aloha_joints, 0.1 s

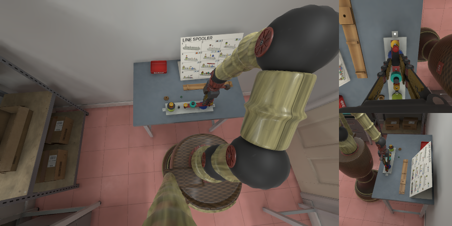R joints 10 0 42 113 0 25 -104, 419 -69 95, 0 0 -100, -100 -6 0, 24. Torso joints 239. Camera 32 188 904, 36 -2 -93, -4 -100 0
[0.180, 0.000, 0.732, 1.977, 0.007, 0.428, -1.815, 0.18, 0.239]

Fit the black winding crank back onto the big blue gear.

[0.179, 0.004, 0.736, 1.976, 0.006, 0.423, -1.813, 0.11, 0.239]
